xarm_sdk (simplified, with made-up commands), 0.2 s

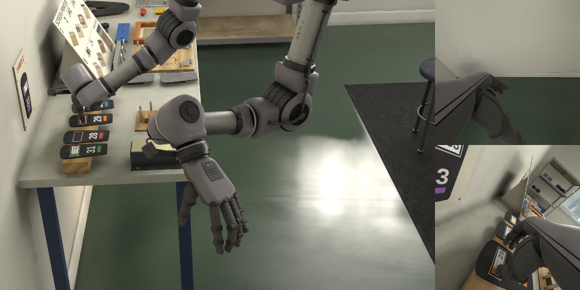R 316 -543 62, -7 -12 -99, -47 -87 14, 40, tips 14 19 124, 23 75 125, 5 75 125, -11 40 66, -27 38 59. L 463 377 258, 19 7 -98, 18 -98 -4, 96, tips 15 12 123, 26 -105 124, 5 -106 125, -16 -106 122, -40 -102 103. Base. Camera 980 1209 1040, -47 -71 -52, -83 56 -1
right.set_servo_cartesian([316.4, -543.2, 61.7, 172.1, 0.0, -28.5])
right.set_gripper_position(357)
right.move_thumb(14.2, 19.4, 124.1)
right.move_index(23.0, 75.1, 125.0)
right.move_middle(5.0, 74.5, 125.0)
right.move_ring(-11.3, 39.9, 66.3)
right.move_little(-27.1, 37.8, 59.3)
left.set_servo_cartesian([463.3, 377.1, 257.6, -177.9, -11.7, 9.8])
left.set_gripper_position(850)
left.move_thumb(15.0, 12.0, 123.1)
left.move_index(25.9, -105.4, 124.4)
left.move_middle(5.0, -106.2, 125.3)
left.move_ring(-16.1, -106.4, 121.7)
left.move_little(-39.7, -102.0, 103.2)
base.move(0.0, 0.0, 0.0)

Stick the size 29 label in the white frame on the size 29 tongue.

right.set_servo_cartesian([315.7, -546.1, 65.8, 171.9, 0.2, -28.6])
right.set_gripper_position(366)
right.move_thumb(14.6, 18.5, 124.4)
right.move_index(22.9, 75.2, 125.0)
right.move_middle(5.0, 74.4, 124.9)
right.move_ring(-11.5, 39.9, 66.6)
right.move_little(-27.1, 37.8, 59.1)
left.set_servo_cartesian([462.9, 377.5, 257.5, -177.9, -11.7, 9.7])
